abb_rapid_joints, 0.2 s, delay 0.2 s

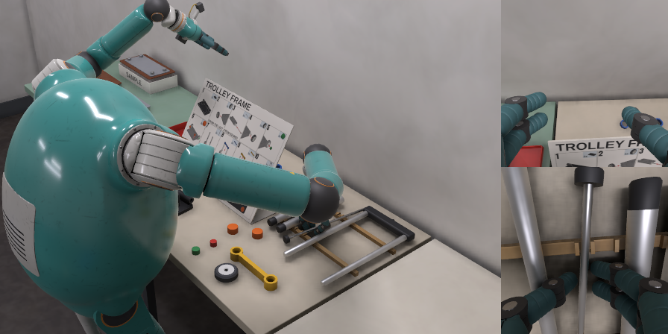R joints 62 49 -67 88 71 -73 -37, 491 -195 780, 7 6 -100, 3 100 7, 13, tips 0 -16 145, 12 14 147, -12 15 147. L joints 49 62 -6 120 55 -91 126, 537 301 1143, 77 -8 -63, -10 -99 0, 76, tips 0 47 146, 12 -46 147, -12 -46 147. Torso joints 485. Base. Camera -517 -1187 1823, 53 67 -52, 78 -63 -1
T_ROB_R: MoveAbsJ [62.4,49.2,-66.7,88.2,71.0,-73.4,-37.1], vmax, fine, tool0;
T_ROB_R: g_MoveTo 13.3;
T_ROB_R: Set_thumb [0.0,-15.9,145.2];
T_ROB_R: Set_index [11.5,14.1,146.5];
T_ROB_R: Set_middle [-11.5,14.9,146.7];
T_ROB_L: MoveAbsJ [49.0,62.1,-5.9,119.7,54.5,-90.9,126.4], vmax, fine, tool0;
T_ROB_L: g_MoveTo 76.0;
T_ROB_L: Set_thumb [0.0,47.1,145.6];
T_ROB_L: Set_index [11.5,-46.2,146.6];
T_ROB_L: Set_middle [-11.5,-45.8,146.8];
Set_torso [485.0];
Set_base [0.0,0.0,0.0];

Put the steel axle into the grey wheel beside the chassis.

T_ROB_R: MoveAbsJ [62.8,48.6,-66.9,88.1,70.2,-74.1,-35.1], vmax, fine, tool0;
T_ROB_R: g_MoveTo 16.6;
T_ROB_R: Set_thumb [0.0,-16.9,145.2];
T_ROB_R: Set_index [11.5,18.4,148.1];
T_ROB_R: Set_middle [-11.5,15.8,146.8];
T_ROB_L: g_MoveTo 76.9;
T_ROB_L: Set_thumb [0.0,47.3,145.5];
T_ROB_L: Set_index [11.5,-46.7,146.6];
T_ROB_L: Set_middle [-11.5,-46.1,146.8];
Set_base [-0.1,0.1,0.0];
